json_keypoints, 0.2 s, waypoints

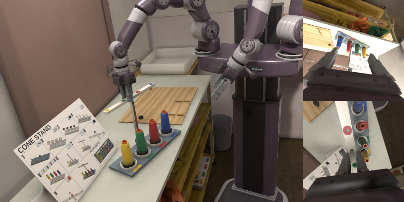R 422 -423 278, -1 0 -100, 11 99 0, 21. L 281 -62 295, 19 -57 -80, 95 31 1, 94. Base. Camera 1331 353 795, -74 -53 -42, -52 84 -13
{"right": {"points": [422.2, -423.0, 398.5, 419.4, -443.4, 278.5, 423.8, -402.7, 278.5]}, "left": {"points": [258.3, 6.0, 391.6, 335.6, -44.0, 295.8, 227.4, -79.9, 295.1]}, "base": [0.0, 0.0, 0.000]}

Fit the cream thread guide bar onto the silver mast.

{"right": {"points": [420.2, -421.8, 386.7, 416.9, -448.3, 266.7, 422.7, -394.7, 266.8]}, "left": {"points": [258.3, 6.0, 391.5, 335.5, -43.9, 295.7, 227.3, -79.8, 295.0]}}
